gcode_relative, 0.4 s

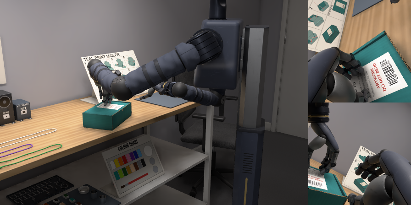R 425 -76 998, 77 -15 -62, 57 -27 77, 39, tips 15 20 124, 21 74 126, 4 74 125, -12 74 122, -27 76 109. L 577 -23 952, 4 1 -100, -7 100 0, 35, tips 14 -24 124, 21 -73 125, 3 -76 127, -13 -73 122, -27 -75 109. Base. Camera -121 1450 1418, 28 -92 -28, -96 -29 -1

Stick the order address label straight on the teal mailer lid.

T1 G91 G1 X-0.1 Y0.0 Z0.3 A0.0 B0.0 C0.0 S39.9
T2 G91 G1 X-5.7 Y0.6 Z-14.3 A0.0 B0.0 C0.0 S37.0
T2 M100 (thumb) 0.5 1.1 0.3
T2 M100 (middle) 1.1 3.4 -1.1
